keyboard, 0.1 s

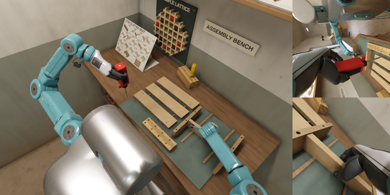R 349 893 464, 0 100 0, 72 0 69, 32, tips 15 23 124, 23 70 126, 7 71 125. L -114 508 572, 68 62 40, -51 0 86, 36, tips 16 -21 124, 23 -72 126, 7 -71 125. Base. Camera 959, 0 77 64, 100 0 0

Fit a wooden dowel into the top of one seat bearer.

R> r13 L> x15
